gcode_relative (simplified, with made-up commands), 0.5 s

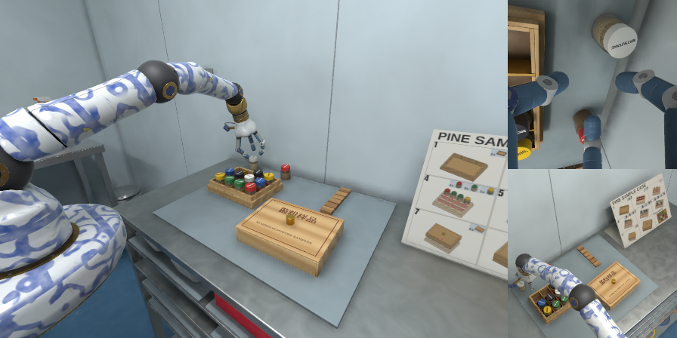R 771 43 961, 31 -6 -95, 89 -32 31, 49, tips 0 -33 147, 28 16 147, -28 16 147. Base. Camera 73 -574 1282, 69 61 -39, 65 -76 -5

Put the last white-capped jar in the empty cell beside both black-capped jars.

G91 G1 X31.5 Y32.7 Z-4.0 A-2.4 B-2.8 C18.4 S49.5
